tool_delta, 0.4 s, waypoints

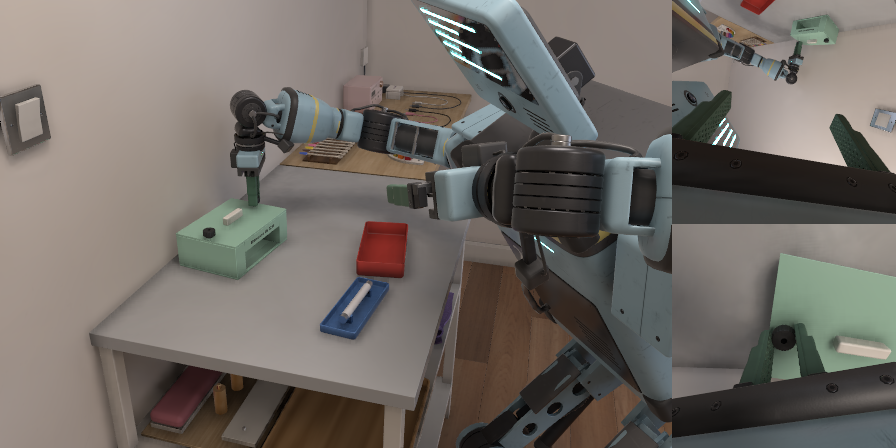R -190 584 1379, 0 100 0, -4 0 -100, 25. L 121 277 682, -28 34 90, -95 1 -31, 110. Base. Camera 683, 0 43 90, 100 0 0

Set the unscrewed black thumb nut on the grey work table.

R504499484500500507475 L500500500 B500500500
